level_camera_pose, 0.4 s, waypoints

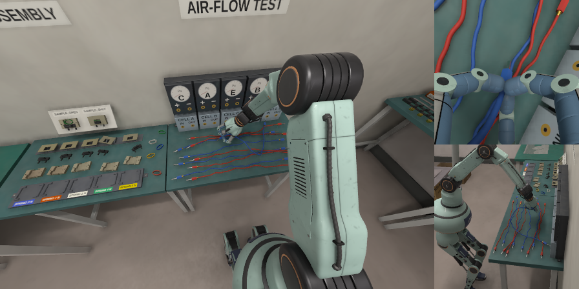R 31 623 508, -49 86 12, -18 -23 96, 3, tips 0 -11 133, 5 2 131, -10 6 134. Base. Head -10 54. Camera 693, 0 81 59, 100 0 0
R508656377451586512482477596003t500500500i500500500m500500500 B500500500 E500500

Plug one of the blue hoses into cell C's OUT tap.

R502658375436577500466472590000t500506495i494497496m509495494 E499499
